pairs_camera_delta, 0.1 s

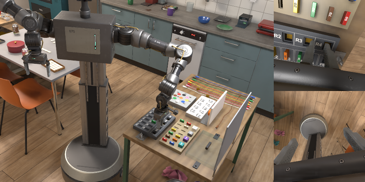R -559 -100 1570, -6 83 55, -99 -10 4, 110. L 142 213 1717, -7 83 55, -57 42 -70, 22. Base. Camera 1169, 6 -83 -55

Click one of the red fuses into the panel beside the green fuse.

R: position x=+0 y=+0 z=+0 | L: position x=+19 y=+34 z=-45 rotation rx=-0.1 ry=+0.1 rz=-0.1 | base forward=+0 left=+0 turn_left=+0.0
